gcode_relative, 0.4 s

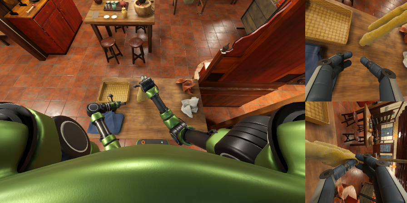R 599 74 1132, 88 18 -44, 45 3 90, 0, tips 0 -9 142, 12 7 145, -12 3 146. L 420 256 1044, 52 -21 -83, 1 -97 25, 19, tips 0 19 146, 12 -17 146, -12 -18 146. Base. Head 0 66. Camera 92 1 1813, 41 0 -91, 0 -100 0

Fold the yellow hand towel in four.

T1 G91 G1 X-35.5 Y-39.0 Z-44.2 A-2.1 B6.5 C-1.7 S0.0
T2 G91 G1 X-4.1 Y32.9 Z-4.3 A2.3 B10.4 C12.0 S19.7
